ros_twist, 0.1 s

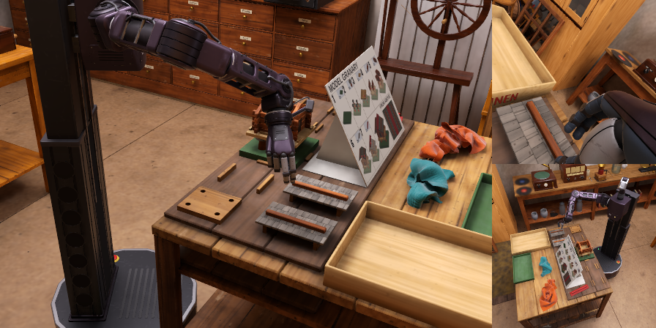R 495 -422 153, 14 -4 -99, -7 -100 3, 27, tips 12 19 105, 20 59 106, 5 59 105, -8 34 55, -18 33 50. Base. Camera 324 -1482 778, 6 87 -49, 100 -5 3

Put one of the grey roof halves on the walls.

twist: {linear: {x: 0.032, y: -0.117, z: -0.057}, angular: {x: 0.08, y: -0.05, z: -1.03}}
gripper: {position: 0.027}
thumb: {thumb_x: 0.000, thumb_y: 0.000, thumb_z: 0.000}
index: {index_x: 0.000, index_y: 0.000, index_z: 0.000}
middle: {middle_x: 0.000, middle_y: 0.000, middle_z: 0.000}
ring: {ring_x: 0.000, ring_y: 0.000, ring_z: 0.000}
little: {little_x: 0.000, little_y: 0.000, little_z: 0.000}
cmd_vel: {linear: {x: 0.000, y: 0.000}, angular: {z: 0.00}}
